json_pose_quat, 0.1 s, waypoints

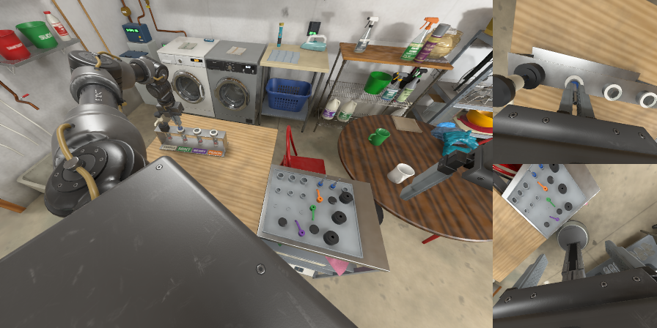R 367 -123 1359, 0 0 -100, 0 -100 0, 110. L 389 787 1031, 12 8 -99, 55 -83 0, 9. Base. Head 42 53. Camera 105 50 1592, 45 40 -80, 66 -75 0
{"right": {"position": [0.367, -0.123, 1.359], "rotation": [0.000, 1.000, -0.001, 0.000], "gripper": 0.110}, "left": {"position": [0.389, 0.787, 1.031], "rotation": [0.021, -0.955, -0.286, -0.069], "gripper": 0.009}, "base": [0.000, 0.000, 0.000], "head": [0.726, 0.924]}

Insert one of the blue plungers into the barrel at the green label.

{"right": {"position": [0.368, -0.123, 1.359]}, "left": {"position": [0.389, 0.786, 1.032], "rotation": [0.021, -0.955, -0.290, -0.065], "gripper": 0.026}, "base": [0.000, 0.000, 0.001], "head": [0.718, 0.924]}
